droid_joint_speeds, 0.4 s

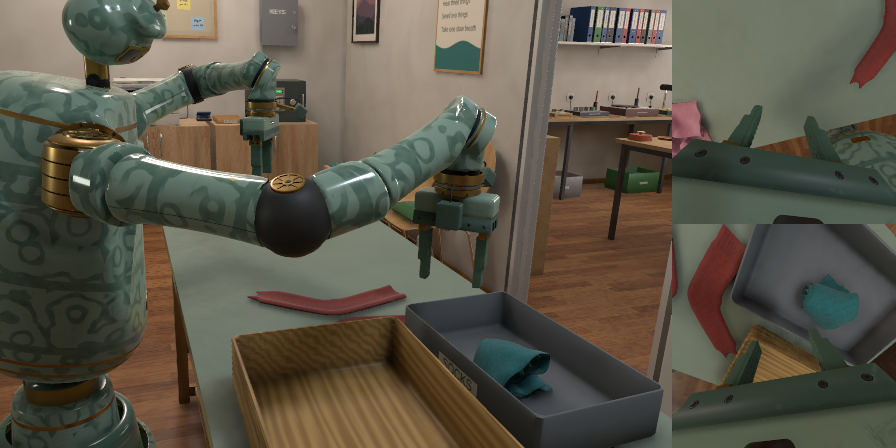R joints 95 48 -66 76 133 -138 32, 583 -364 161, -1 -1 -100, 72 -70 0, 67. L joints 123 51 -92 121 148 -118 81, 420 206 211, 0 0 -100, -50 -87 -1, 60. Torso joints 247. Base. Camera 163 -1093 469, 30 91 -28, 95 -31 2

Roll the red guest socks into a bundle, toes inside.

[0.03, 0.24, -0.14, 0.58, 0.00, 0.31, 0.80, 0.43, 0.00, 0.00, 0.00, 0.00, 0.00, 0.00, 0.00, 0.46, 0.000, 0.000, 0.000, 0.000]
